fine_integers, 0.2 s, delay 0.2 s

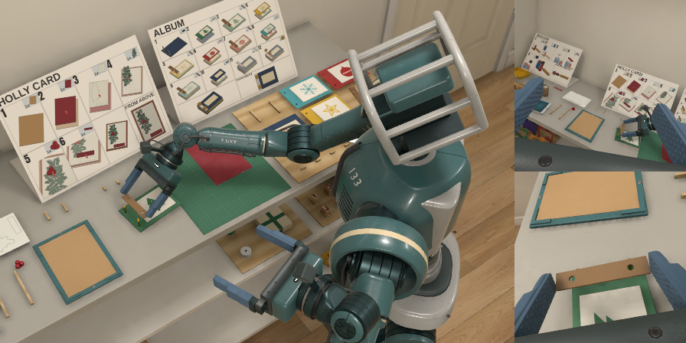R 655 -36 880, 43 68 -59, 84 -54 0, 94. L 272 359 1327, 93 -35 -7, -35 -94 1, 110. Base. Camera 100 991 2287, 15 -64 -75, -97 -24 1
65504,-3571,87967,-21668,-11935,-10996,9413,27166,35867,132656,20982,-3671,19519,11000,0,0,0

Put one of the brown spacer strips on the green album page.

66401,-2475,86809,-21677,-11944,-11004,8356,27171,35881,132650,20980,-3670,19517,11000,-22,-11,-3
